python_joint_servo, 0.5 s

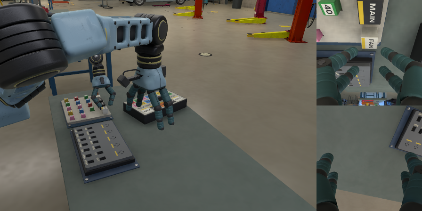R joints 26 121 -18 123 -61 84 110, 332 -397 274, 0 0 -100, 0 100 0, 112, tips 19 -66 131, 19 66 131, -19 66 131, -19 -66 131. L joints 98 34 -125 84 -48 52 9, 491 107 58, -14 -44 -89, 95 -30 0, 36, tips 19 26 131, 19 -26 131, -19 -26 131, -19 26 131. Torso joints 710. Base. Camera -57 -840 599, 61 64 -46, 73 -68 2
right.servo_j([0.458, 2.108, -0.317, 2.152, -1.064, 1.469, 1.918])
right.gripper.move(0.112)
right.move_thumb(0.019, -0.066, 0.131)
right.move_index(0.019, 0.066, 0.131)
right.move_middle(-0.019, 0.066, 0.131)
right.move_ring(-0.019, -0.066, 0.131)
left.servo_j([1.709, 0.600, -2.180, 1.462, -0.834, 0.907, 0.162])
left.gripper.move(0.036)
left.move_thumb(0.019, 0.026, 0.131)
left.move_index(0.019, -0.026, 0.131)
left.move_middle(-0.019, -0.026, 0.131)
left.move_ring(-0.019, 0.026, 0.131)
torso.move(0.710)
base.move(0.000, 0.000, 0.000)

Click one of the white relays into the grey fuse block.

left.servo_j([1.669, 0.581, -2.188, 1.437, -0.849, 0.878, 0.151])
